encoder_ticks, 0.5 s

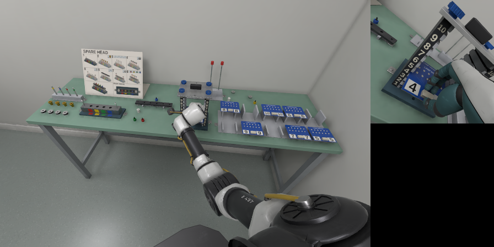R joints 28 9 70 -24 -55 41, 617 -382 100, 20 -15 -97, 79 -56 25, 13, tips 14 30 125, 24 57 126, 6 58 125, -10 43 56, -22 42 51. Torso joints 413. Base. Head -28 45. Camera 68 -42 713, 62 -33 -71, -47 -88 0
2364,2146,2840,1779,1424,2513,13,14,30,125,24,57,126,6,58,125,-10,43,56,-22,42,51,413,0,0,2048,1730,2561

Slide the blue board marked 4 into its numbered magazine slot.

2323,2159,2737,1428,1677,2845,22,15,27,124,24,63,126,6,64,125,-10,42,56,-21,42,51,413,0,0,2048,1731,2561
